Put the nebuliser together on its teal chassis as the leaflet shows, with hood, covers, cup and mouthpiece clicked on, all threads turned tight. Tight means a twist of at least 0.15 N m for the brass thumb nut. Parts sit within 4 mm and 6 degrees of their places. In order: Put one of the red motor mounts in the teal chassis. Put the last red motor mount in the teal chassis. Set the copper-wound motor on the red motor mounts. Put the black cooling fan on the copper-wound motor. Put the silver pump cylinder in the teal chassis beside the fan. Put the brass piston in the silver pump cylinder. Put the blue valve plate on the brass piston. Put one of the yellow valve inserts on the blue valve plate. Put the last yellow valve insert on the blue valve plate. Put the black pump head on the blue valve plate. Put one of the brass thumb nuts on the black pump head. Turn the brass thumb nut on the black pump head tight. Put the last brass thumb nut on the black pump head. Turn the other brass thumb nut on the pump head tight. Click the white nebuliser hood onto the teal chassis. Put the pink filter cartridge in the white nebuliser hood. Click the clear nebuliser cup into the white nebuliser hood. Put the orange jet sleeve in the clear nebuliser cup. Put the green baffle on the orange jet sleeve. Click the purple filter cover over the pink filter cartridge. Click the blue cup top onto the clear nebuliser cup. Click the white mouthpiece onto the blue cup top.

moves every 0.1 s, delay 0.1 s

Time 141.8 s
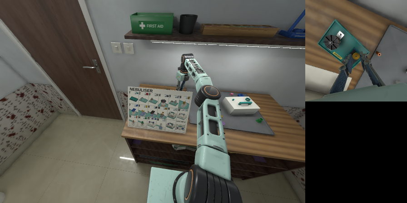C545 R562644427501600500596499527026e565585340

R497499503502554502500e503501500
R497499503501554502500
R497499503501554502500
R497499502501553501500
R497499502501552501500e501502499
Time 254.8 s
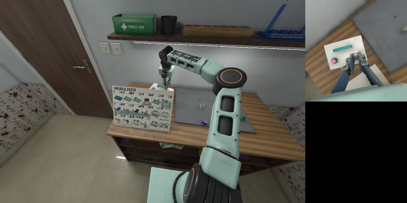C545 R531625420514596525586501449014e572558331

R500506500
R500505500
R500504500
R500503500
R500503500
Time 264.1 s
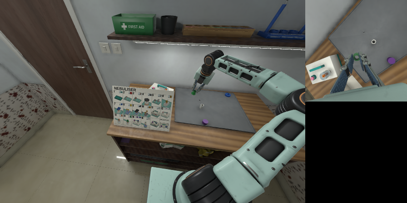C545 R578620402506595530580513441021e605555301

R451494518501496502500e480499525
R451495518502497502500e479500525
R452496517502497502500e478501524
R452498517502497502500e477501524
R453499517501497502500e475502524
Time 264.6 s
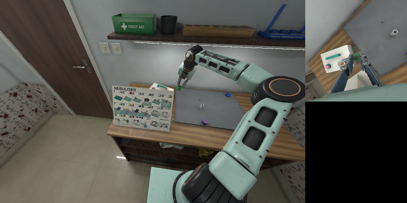C545 R551617412501595532583517446021e593555315

R455502516501497502500e475503522
R466507512e483506515
R480511507502499501500e492507509
R493508503
hold
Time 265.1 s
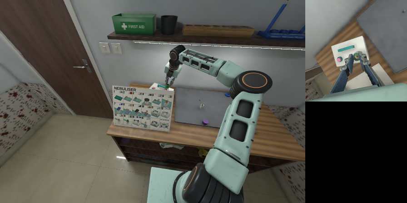C545 R533620419498594534584520450021e584557323

hold
hold
R500505500499500500500
R500509500
R500509500
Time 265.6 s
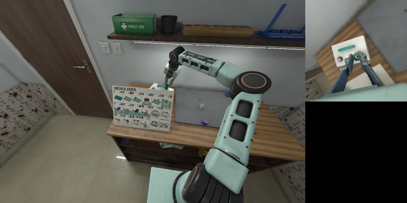C545 R533621419498594534584520450021e584558324

R500506500
R501504500
R501504500
R500503500
R499502500
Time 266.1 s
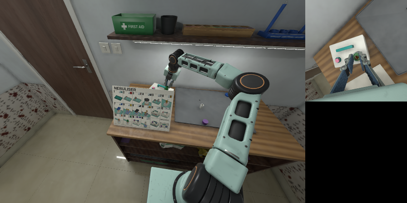C545 R533624419498594534584520450021e585559324

R498502501
R498502502499500499500
R497501502497500494500
R496501503495500490500
R495501503494500488500
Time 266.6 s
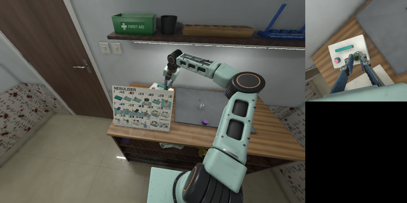C545 R532625420503595530585514449021e578558328

R496501502494500489500e469502517
R498502501497500493500
R501502500
hold
hold
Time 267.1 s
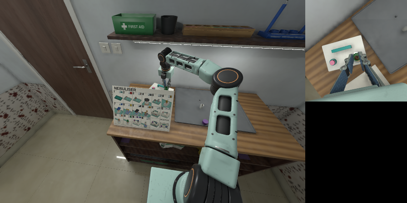C545 R531626420516596523586499448021e570559332

R500500500
hold
R500501500
R500505500
R500508500
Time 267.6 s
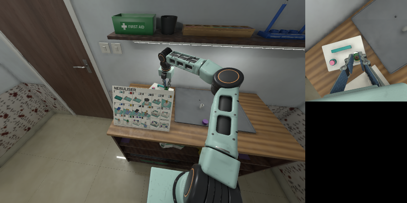C545 R531626421515596524586499448021e570559332

R500507500
R500504500500500500511
hold
R500500500
hold
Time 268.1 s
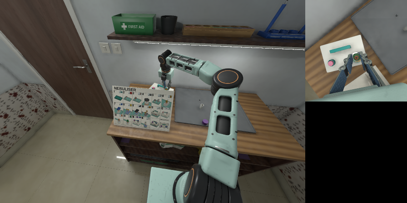C545 R531629421515596523586499448032e570559332

hold
hold
R500489500
R502479498500499500503
R511480490500497500503
R522489482500494500509e529492482
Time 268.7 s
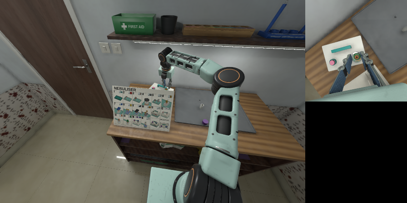C545 R532623419515596524586499450035e572555329

R532496474500491501500e541493474
R537501468500489501506e546493466
R539503465500488500500e546495462
R539505466500488500505e543499461
R539507467500489500500e540502459
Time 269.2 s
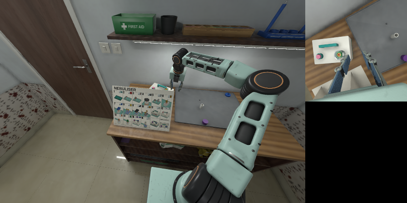C545 R550622403510596527594499467049e596553310

R539509467500489500505e536504458
R538509467499489500500e533507457
R538510467499489500504e530510457
R538512467500489500500e528512455
R537513468500489500500e524514456
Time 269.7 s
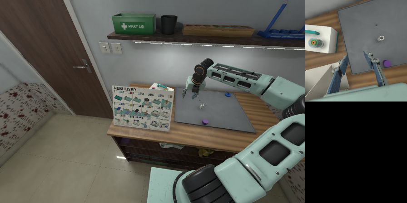C545 R570627386505595529599499486061e611555290

R538516467500489500500e522517453
R537517468500489501500e518519455
R537519469500489500500e515520456
R535521470500490500500e511521459
R531526472500491500500e508522464
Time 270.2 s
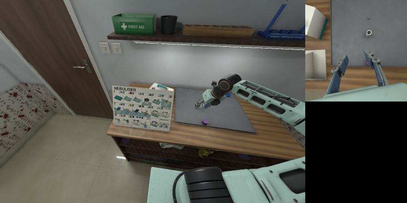C545 R592637366498595531600499510061e623568260

R527530476500492500500e506523470
R517526486500495500500e504518482
R508520493500498500500e502512492
R503511497499499499500
hold
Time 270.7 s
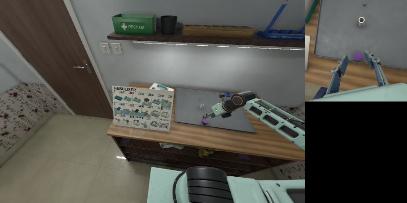C545 R602651357494595531598500520061e625576250

hold
hold
R501510500
R502520499
R501522499500501499500
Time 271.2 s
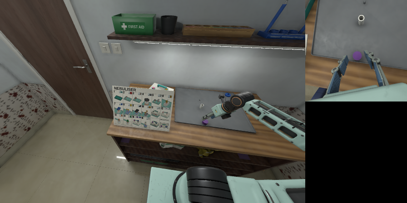C545 R603654357494595530598500520061e626578251

R500519499e501510503
R500514500500500500500
R500510500
R500506500
R500504500
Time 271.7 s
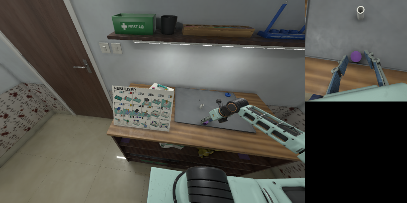C545 R603662357495595530598499520061e626581252

R500502500
hold
hold
R500500500500500500460
R500500500500500500460
R500500500500500500460
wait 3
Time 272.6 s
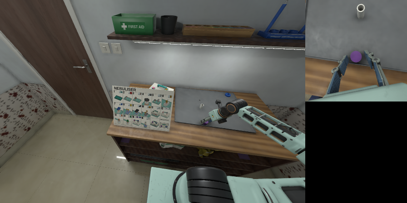C545 R603663357495595530598499520060e626581252

hold
R500500500500500500460
R500500500500500500460
hold
hold
